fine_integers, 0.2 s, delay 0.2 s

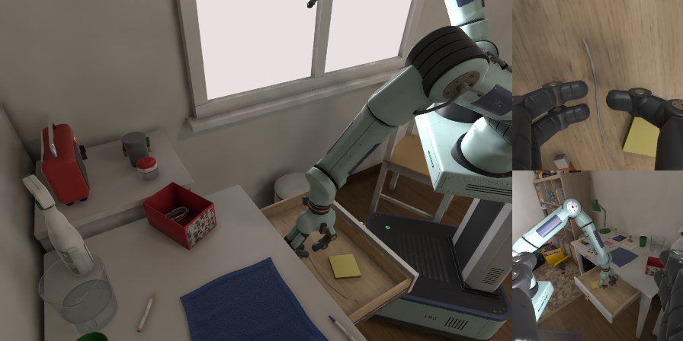R 548 -87 644, -13 97 -21, 98 10 -16, 152, tips 0 -92 177, 15 90 178, -15 90 178. L 515 436 21, 6 4 -100, -82 -57 -7, 20, tips 0 22 159, 15 -20 160, -15 -21 160. Camera 491 1065 787, 23 -77 -60, -96 -27 -2
54790,-8684,64392,-13459,-13148,-8979,15230,0,-9176,17671,1517,9013,17823,-1517,9013,17823,51468,43604,2076,-27310,14280,-530,1952,0,2164,15894,1517,-2007,16024,-1517,-2070,16007

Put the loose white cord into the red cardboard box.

54771,-8683,64403,-13452,-13151,-8978,15230,0,-9174,17672,1517,9011,17824,-1517,9011,17824,51813,43956,269,-27283,14288,-554,1980,0,2226,15877,1517,-2016,16016,-1517,-2081,15982
